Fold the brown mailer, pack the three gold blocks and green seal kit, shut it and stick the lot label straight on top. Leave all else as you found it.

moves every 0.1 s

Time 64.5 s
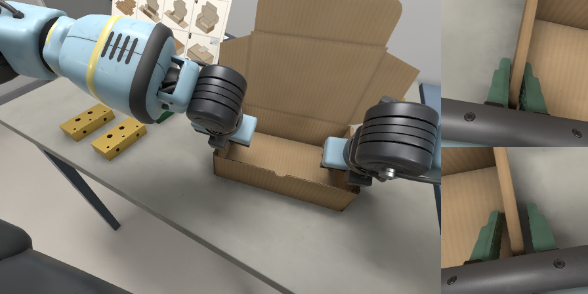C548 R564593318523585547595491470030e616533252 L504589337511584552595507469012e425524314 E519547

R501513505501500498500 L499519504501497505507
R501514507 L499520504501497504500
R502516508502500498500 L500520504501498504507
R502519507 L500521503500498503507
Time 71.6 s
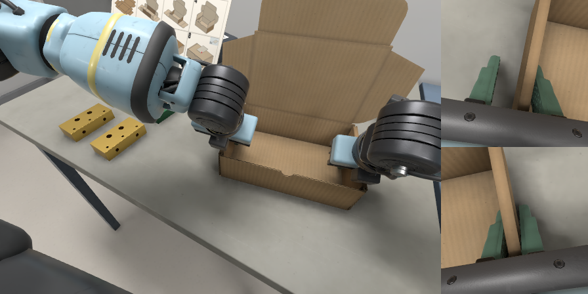C548 R567593320521585548595493471013e618534250 L504588337509584553595508471035e425523313 E519547

hold
hold
R503524501501501494517
R504523502503501492500
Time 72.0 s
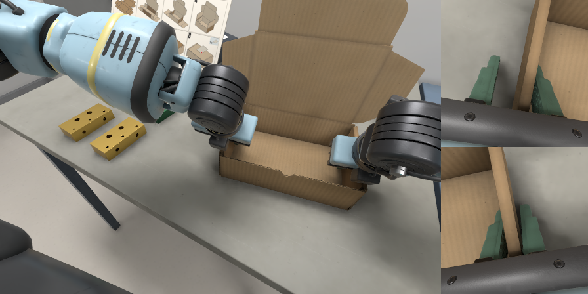C548 R567593320522585548595492471023e618534250 L504588337509584553595508471035e425523313 E519547

R505522503505501490500
R504521504507500490500
hold
R502520502504501496504
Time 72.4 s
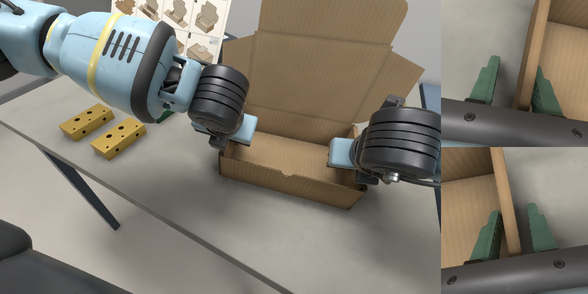C548 R568592320526582551595487471034e617533251 L504588337509584553595508471035e425523313 E519547

R500507500501502501500
R498492499499502504500
R499488500501501503500
hold
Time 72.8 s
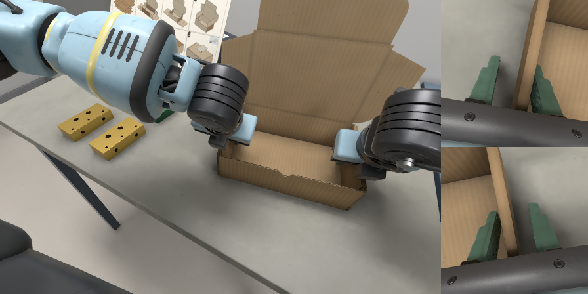C548 R567589319522585547595492470034e618532249 L504588337509584553595508471034e425522312 E519547

R499499500
hold
hold
hold
hold
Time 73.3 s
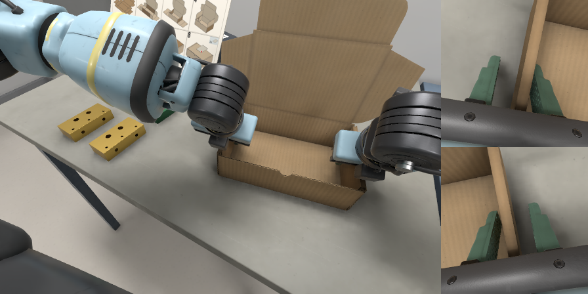C548 R567589319523584549595492470034e618532249 L504588337509584553595508471034e425522312 E519547

R500499501
hold
R500500500
hold
hold
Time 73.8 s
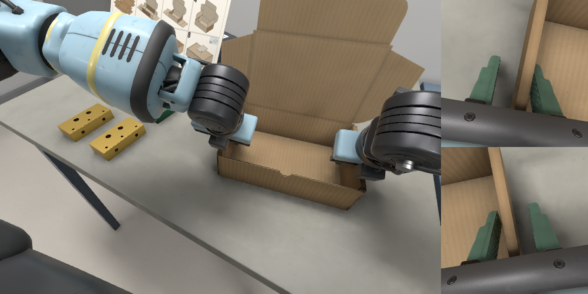C548 R567589319523584549595492470034e618532249 L504588337509584553595508471034e425522312 E519547

R494481490 L500481491
R489462480500500500540 L499463482500500501540
R496456473500500500540 L490457481498501501540
R509461471499501500540e512478477 L479462487495502501540
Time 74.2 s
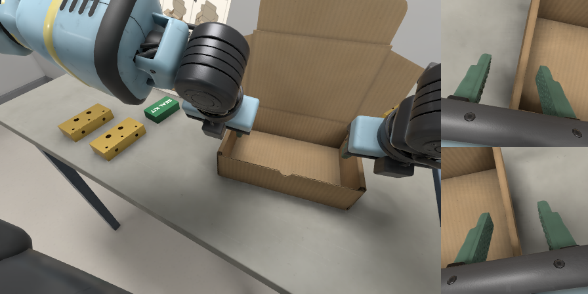C548 R566574310523584549595492470061e619525246 L501573330509585551595509470061e422516310 E519547

R528470473499501500536e521485464 L464474499493503502536
R544476473 L450483507490504503500
R551480473500501500500 L445490510489505504500e447506482
R552481476 L445494510489505504500e452510481
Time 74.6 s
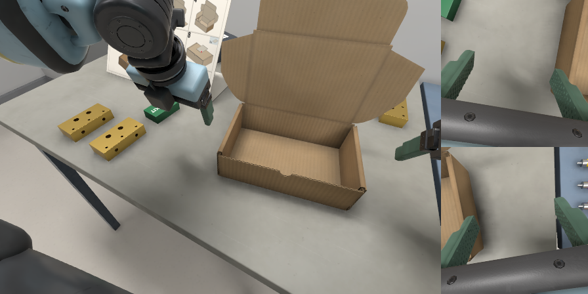C548 R585563299523584549595492469090e630522226 L480566333508592538592508462090e402516303 E519547

R554483486500502501500 L444500511487505504500e457514481
R555486499500503501500 L444506510486505505500e464515482
R553490516501504501500 L444512510485506505500e471516484
R550494531502506502500 L444516510484506505500e476517486
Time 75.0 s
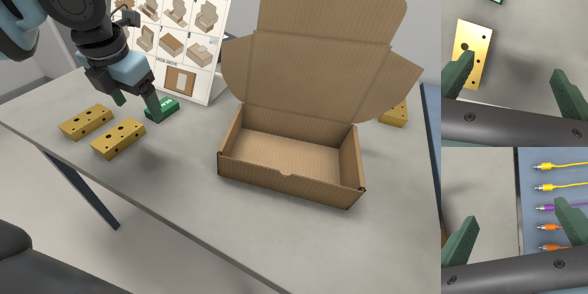C548 R609558302524584549593494464090e636526211 L455570336505599517588504453090e385522295 E519547

R543499541502507502500 L446518510485506505500e481515488
R538502547503507502500 L450517508486506505500e485512490
R530506552503506502500 L468511505491504503500
R521511555503505502500
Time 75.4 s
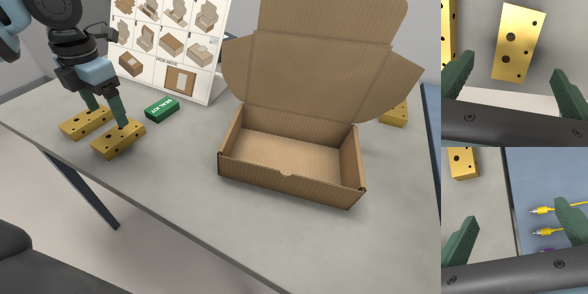C548 R624559323525583549590499456090e634526221 L438575339501600500584499446090e379528290 E519547

R509518557502504501500
R497522556
R486526555 L500500500
R479528553
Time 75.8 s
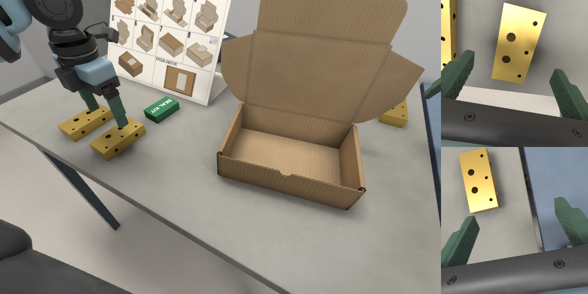C548 R622569346526583549588500453090e623529241 L438575339500600500584500446090e379528290 E519547

R477529551
R478527548
R485517530
R492506510
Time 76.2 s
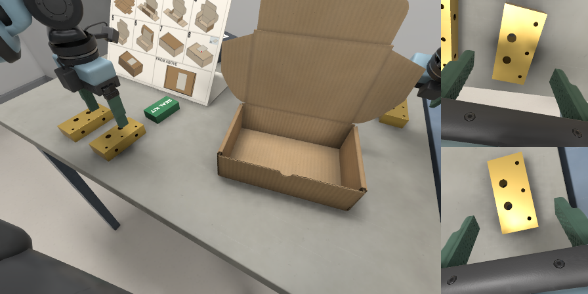C548 R615578362526583549588500453090e609535258 L438575339500600500584500446090e379528290 E519547

hold
hold
R499501501
hold
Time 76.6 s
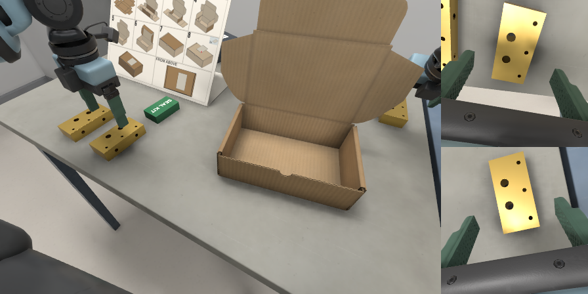C548 R614578362526583550588500453090e608535258 L438575339500600500584500446090e379528290 E519547

hold
L500499500
hold
hold
hold
